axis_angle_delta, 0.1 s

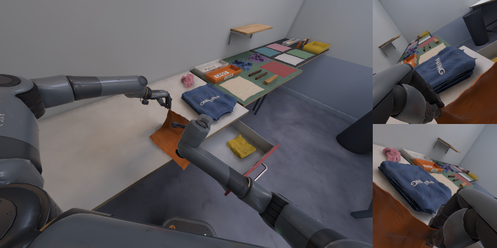R 539 3 945, 28 3 -96, 89 -38 25, 0, tips 15 38 125, 24 51 125, 6 52 126, -13 48 121. L 670 201 948, 8 -28 -96, -72 65 -25, 0, tips 14 -45 123, 24 -51 125, 6 -52 125, -13 -48 121. Base. Head 9 49. Camera 128 12 1437, 65 10 -75, 15 -99 0

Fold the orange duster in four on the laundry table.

right position: -1.2 0.7 -0.2; rotation: -0.43 -0.90 0.00 0.9; thumb: 0.8 4.2 -2.3; index: -0.2 -2.6 -1.3; middle: 0.0 -1.4 -0.8; ring: 0.0 0.0 0.0
left position: -1.2 0.7 -0.2; rotation: -0.60 -0.80 0.00 1.1; thumb: 0.9 -3.6 -2.0; index: -0.2 2.4 -1.2; middle: 0.0 1.2 -0.7; ring: 0.0 -0.1 0.0
base: 0.0 0.0 0.0
